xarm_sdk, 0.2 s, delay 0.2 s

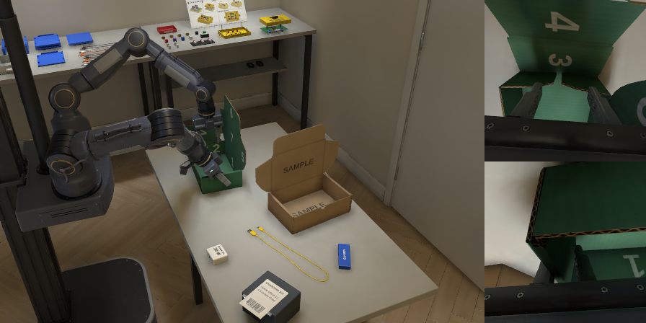R 574 -132 39, 58 -6 -81, 5 100 -4, 25. L 572 100 80, 1 0 -100, 100 -2 1, 65. Base. Camera 194 -1553 1085, 25 80 -55, 95 -31 -2
right.set_servo_cartesian([574.0, -131.9, 39.1, -177.1, 35.6, 178.7])
right.set_gripper_position(191)
left.set_servo_cartesian([571.8, 99.6, 80.2, 179.5, 0.0, 89.0])
left.set_gripper_position(502)
base.move(0.0, 0.0, 0.0)

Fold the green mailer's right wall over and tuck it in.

right.set_servo_cartesian([574.5, -140.0, 32.7, -171.6, 35.0, 179.1])
right.set_gripper_position(0)
left.set_servo_cartesian([568.5, 99.4, 70.5, 180.1, 0.1, 89.0])
left.set_gripper_position(508)
base.move(0.0, 0.1, 0.0)
